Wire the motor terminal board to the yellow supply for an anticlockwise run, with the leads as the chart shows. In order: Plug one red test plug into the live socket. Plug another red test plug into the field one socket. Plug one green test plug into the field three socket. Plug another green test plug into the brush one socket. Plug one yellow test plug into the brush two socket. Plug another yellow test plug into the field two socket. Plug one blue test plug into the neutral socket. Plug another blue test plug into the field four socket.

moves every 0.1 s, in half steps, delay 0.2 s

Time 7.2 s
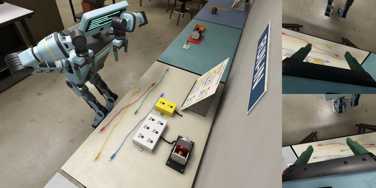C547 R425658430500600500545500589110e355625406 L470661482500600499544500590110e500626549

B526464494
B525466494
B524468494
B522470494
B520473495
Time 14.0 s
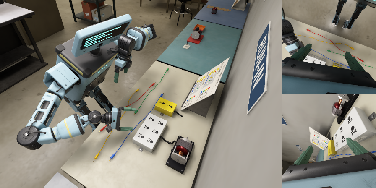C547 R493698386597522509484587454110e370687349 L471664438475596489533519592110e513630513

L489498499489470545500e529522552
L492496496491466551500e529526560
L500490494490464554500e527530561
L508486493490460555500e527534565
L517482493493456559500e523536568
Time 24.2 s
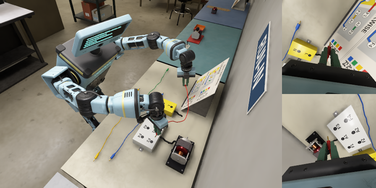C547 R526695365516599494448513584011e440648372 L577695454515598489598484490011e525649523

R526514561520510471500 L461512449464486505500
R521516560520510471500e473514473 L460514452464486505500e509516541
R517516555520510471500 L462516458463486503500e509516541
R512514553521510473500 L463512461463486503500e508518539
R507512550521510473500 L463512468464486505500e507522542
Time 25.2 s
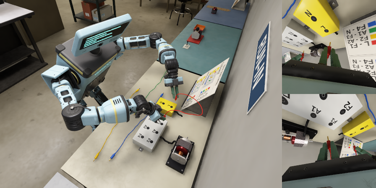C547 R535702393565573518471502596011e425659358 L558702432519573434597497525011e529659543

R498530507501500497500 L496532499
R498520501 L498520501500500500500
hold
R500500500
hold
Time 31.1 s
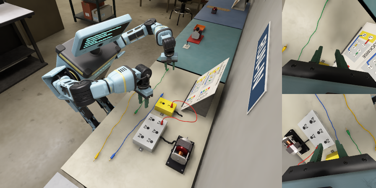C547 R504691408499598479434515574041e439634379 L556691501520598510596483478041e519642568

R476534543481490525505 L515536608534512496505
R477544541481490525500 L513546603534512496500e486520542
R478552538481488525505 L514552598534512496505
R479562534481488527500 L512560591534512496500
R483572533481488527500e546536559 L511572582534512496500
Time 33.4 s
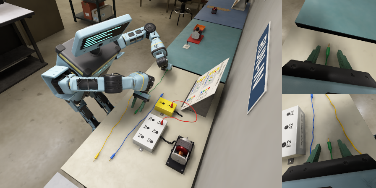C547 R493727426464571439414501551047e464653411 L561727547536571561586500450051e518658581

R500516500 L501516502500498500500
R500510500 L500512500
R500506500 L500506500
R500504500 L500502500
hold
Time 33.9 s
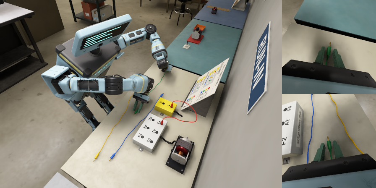C547 R493731426465570438413500550026e465655411 L562731548534571562587500451026e519660579

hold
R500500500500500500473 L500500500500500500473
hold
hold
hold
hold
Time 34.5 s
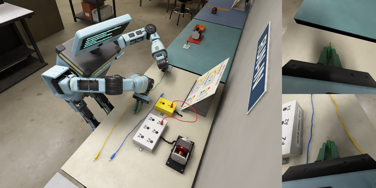C547 R493731426465570438413500550011e465655411 L562731548534571562587500451011e519660579

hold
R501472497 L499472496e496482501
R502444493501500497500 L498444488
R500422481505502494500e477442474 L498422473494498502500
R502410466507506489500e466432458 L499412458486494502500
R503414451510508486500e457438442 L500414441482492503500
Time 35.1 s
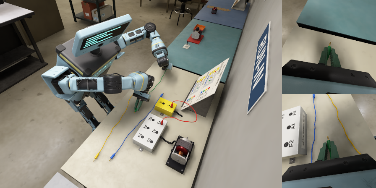C547 R494718423466573440414501550012e462648408 L562718544533573559588499452012e518655580

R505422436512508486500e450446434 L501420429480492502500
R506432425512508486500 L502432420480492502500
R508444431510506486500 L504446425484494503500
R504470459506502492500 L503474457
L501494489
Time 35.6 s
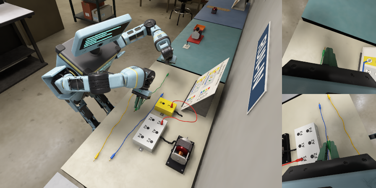C547 R495700405473583451418507557011e449635391 L562699524528583549591493459000e520646570

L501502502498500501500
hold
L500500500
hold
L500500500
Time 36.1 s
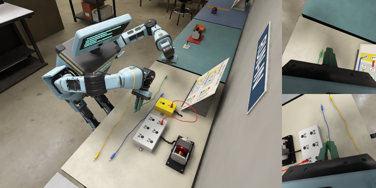C547 R495700405473583451418507556011e448634390 L562699524528583548591493459000e520646570

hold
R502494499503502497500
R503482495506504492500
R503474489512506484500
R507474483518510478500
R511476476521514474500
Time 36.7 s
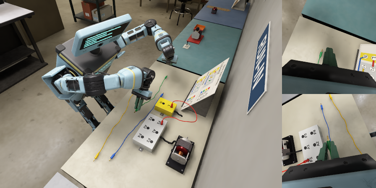C547 R496696404478587456420510559011e445632387 L562699524528583548591493459000e520646569

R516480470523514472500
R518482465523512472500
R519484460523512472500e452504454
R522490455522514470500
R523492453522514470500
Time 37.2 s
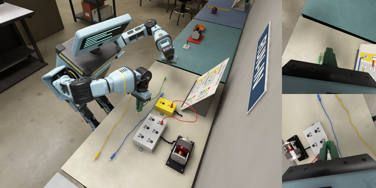C547 R500691396495597475430515570011e433633374 L562699524528583548591493459000e520646570

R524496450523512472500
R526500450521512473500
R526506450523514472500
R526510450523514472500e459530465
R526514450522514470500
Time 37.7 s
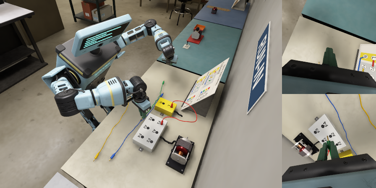C547 R506691383519598495444516582011e421640362 L562699524528583548591493459000e520646570

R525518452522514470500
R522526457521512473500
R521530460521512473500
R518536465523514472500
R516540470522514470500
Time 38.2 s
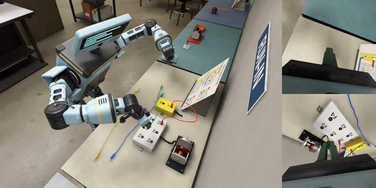C547 R513696371545589510459510591011e411651353 L562699524528583548591493459000e520645569

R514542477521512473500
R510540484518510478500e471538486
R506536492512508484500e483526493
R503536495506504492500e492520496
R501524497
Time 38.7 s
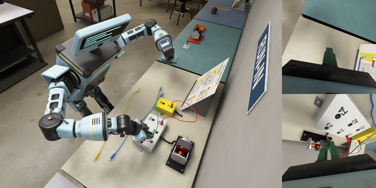C547 R517707364566573519472501596011e403663349 L562699524528583548591493459000e520646569

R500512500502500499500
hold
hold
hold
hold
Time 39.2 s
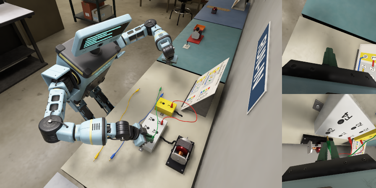C547 R517712364568571520472499596011e403664349 L562699524528583548591493459000e520646569

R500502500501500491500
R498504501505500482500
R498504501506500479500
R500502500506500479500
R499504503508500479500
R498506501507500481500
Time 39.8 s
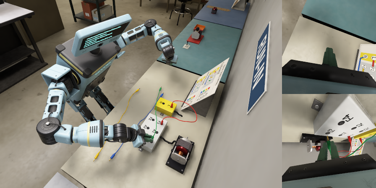C547 R517712364576561522472500596011e398669348 L562699524528583548591493459000e520646569

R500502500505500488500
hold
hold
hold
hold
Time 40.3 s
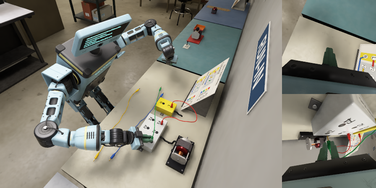C547 R517713364582551524472499596011e396673347 L562699524528583548591493459000e520646569

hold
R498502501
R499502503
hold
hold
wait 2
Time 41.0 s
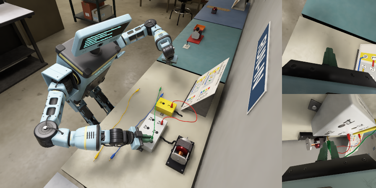C547 R516713364582551524472499596011e395673347 L562699524528583548591493459000e520646569

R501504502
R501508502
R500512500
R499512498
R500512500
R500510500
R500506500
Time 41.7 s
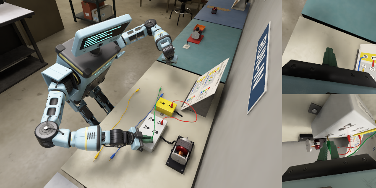C547 R516716365582551524472499596011e396674347 L562699524528583548591493459000e520646569

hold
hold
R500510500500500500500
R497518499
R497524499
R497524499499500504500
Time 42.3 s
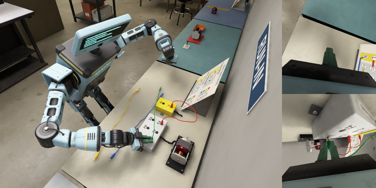C547 R517717365583550524472499596011e395675347 L562699524528583548591493459000e520646569

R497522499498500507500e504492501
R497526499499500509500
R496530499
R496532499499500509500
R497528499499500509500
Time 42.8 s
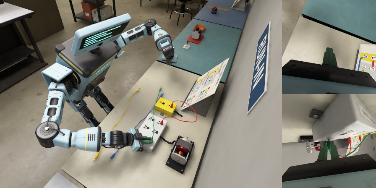C547 R516719365583551524473499596012e396675347 L562699525528583548591493459000e520645569

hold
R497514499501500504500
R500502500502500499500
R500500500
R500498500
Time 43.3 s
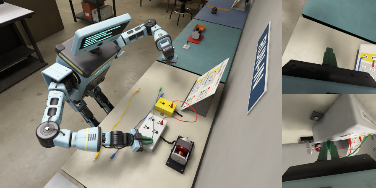C547 R516719365583551524473499596011e396675347 L562700524528583548591493459000e520645569

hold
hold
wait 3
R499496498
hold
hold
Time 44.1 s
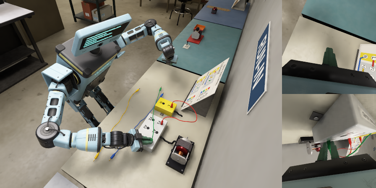C547 R516719365582551524473499596011e396675347 L562699524528583548591493459000e520645569

R500500500500500500500
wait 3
R500500500500500500518 L500500500500500500530
R500498500499500498500
hold
hold
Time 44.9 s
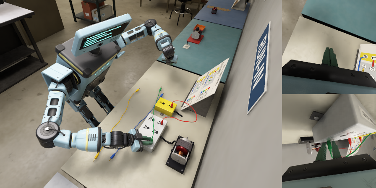C547 R516719365583551524472499596029e396675347 L562699524528583548591493459015e520645569

hold
hold
R496500499 L495502491500500500504
R489494497 L485508471502498499500
R481488493 L472514450504498501507
R474484491 L463518430506498500500
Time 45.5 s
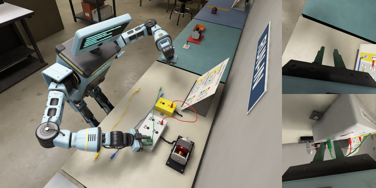C547 R516719365583551524472499596029e395675347 L562700523528583548591493459034e521645567

R465480490 L456524420508496500509e519494412
R463478489 L455530418508496500500e511482400
R461476489 L456536420508496500506e504484398
R455474489 L457540423510496499500
R450470486502500499516 L461548428511496501500
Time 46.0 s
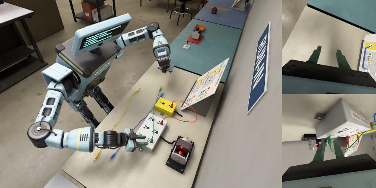C547 R507714362583551524473499596029e385673347 L551706503527579555592496462055e524643543

R442464483 L465560436513494500500
R442466483500500500521 L472566452512494498500
R450470486 L483560472510496499500
R466478492 L494542487508498500500e497526463
R484490497 L499522496e496506480
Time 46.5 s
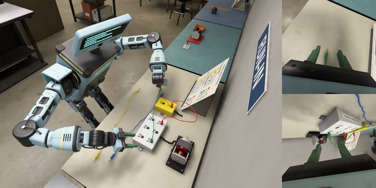C547 R493705357583550524473499596056e369672348 L542722486524572565594499466056e525653520

Le500502500
R500502500
hold
L502502499500500500471
L502514499
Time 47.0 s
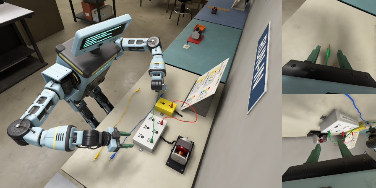C547 R489703357583550524473499596056e367672348 L541726485524570567594500466056e525654518

L500522500
L500522500
L499516498
L499510498
L500506500
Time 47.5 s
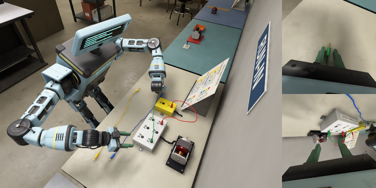C547 R489703357583550524473499596056e367672348 L541730485524570567594500466027e525657517

L500504500
hold
L500500500498500501473
hold
hold
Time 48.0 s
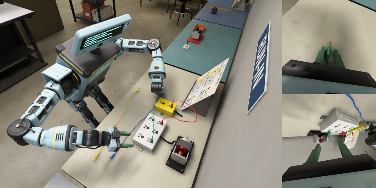C547 R489703357583550524473499596056e367672348 L541731485524571567594500466023e525658517

hold
hold
hold
L502472499e496480501
L503442497e494460506
L506418492494498500500e489440512
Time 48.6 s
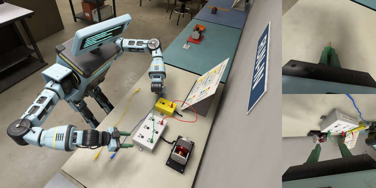C547 R490703357583550524473499596056e367672348 L542729485524571566594500466011e525656517

L511406488487494500500e485430519
L520400483477492501500e486434528
L526406477471492501500e489450533
L534408468467490502500e491462530
L539412463465490503500e491470518
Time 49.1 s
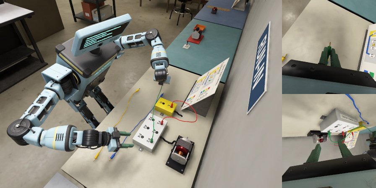C547 R489703357583550524473499596056e367672348 L547701480520583553596494473011e522640524

L543420457465490501500
L546428452466490500500
L548434445465490501500
L546442439465490501500
L541450437464490499500
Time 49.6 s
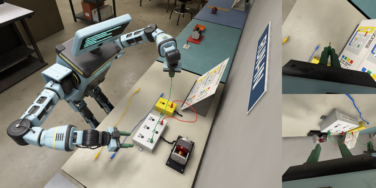C547 R489703357583550524473499596056e367672348 L558682468515595527598489484011e519635524

L538456434464490499500
L533460431465490501500e486502456
L524466430465490501500e487502458
L517470428464488499500
L506476427465488501500
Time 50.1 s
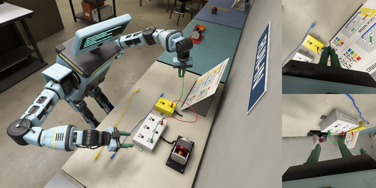C547 R489703357583550524473499596056e367671348 L568670450513599496599487498011e516636513

L497478425463490501500
L492482427465490501500
L483486426466488504500
L474488422465486509500
L469492422468486512500
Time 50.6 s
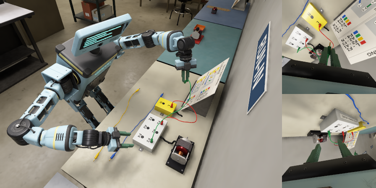C547 R489703357583550524473499596056e367671348 L567665430514593465599490513011e516638508

L467496422469486514500
L462498420469486514500e501512496
L460502418471486513500e499510490
L454508414480492510500e484512461
L449516411
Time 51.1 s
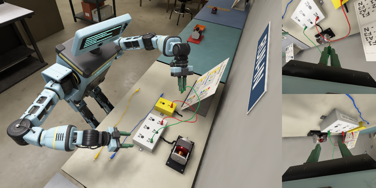C547 R489703357583550524473499596056e367671348 L557664408510580441596508527011e516641505

L447528412
L447540418
L449558432497498499500
L452570446497498497500
L454580466495500491500e519518513
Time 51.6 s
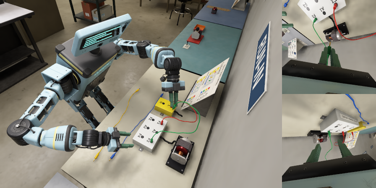C547 R489703357583550524473499596056e367672348 L542675384510578438595511528011e506647487

L454584481494500487500e527508531
L457590497492500488500
L461596504493502490500
L471588507495502491500
L479574507498500492500
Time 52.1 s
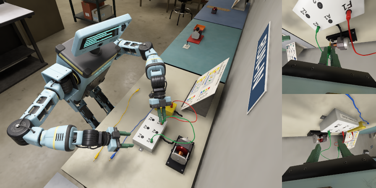C547 R489703357583550524473499596056e367672348 L530700380518572433596502527011e512652493

L489556506498500494500e502506499
L495538504
L496518501
hold
hold
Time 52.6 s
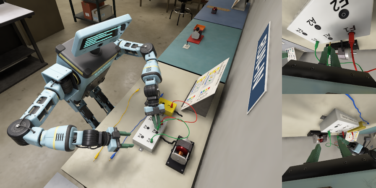C547 R489703357583550524473499596056e367672348 L528711381520571432596499527011e513654494

hold
hold
hold
hold
hold
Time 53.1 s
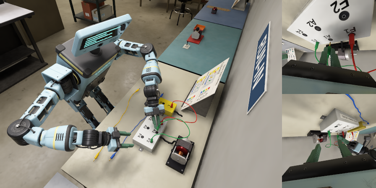C547 R489703357583550524473499596056e367672348 L528711381520571432596499527011e513655494

hold
hold
hold
hold
L500506500495498497500
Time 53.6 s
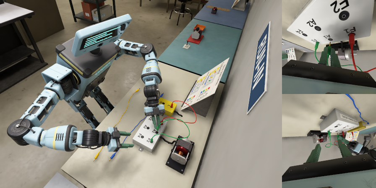C547 R489703357583550524473499596056e367672348 L528711381520571432596499527011e513654494

L500510500491500497500
L500512500
L500512500
L499514498
L500514500
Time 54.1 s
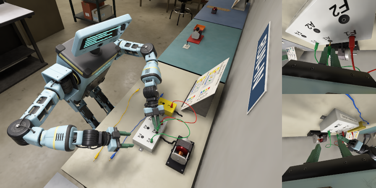C547 R489703357583550524473499596056e367672348 L528713381521568429596499527011e514655494

L501510502
hold
hold
L500510500
L501518502
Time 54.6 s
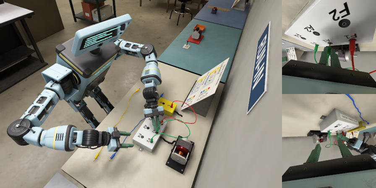C547 R489703357583550524473499596056e367672348 L527715381521567429596499527011e514656494

L501524502503498501500
L501524502505498503500
L501524502507500502500
L501528502509500501500
L499530504
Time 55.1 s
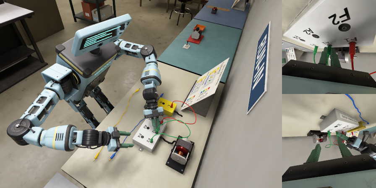C547 R489702357583550524473499596056e367672348 L528717381521568429596499527011e514658494

L499528504507500502500
L499530504
hold
L501516502504500501500e496498495
L501502502500500500500
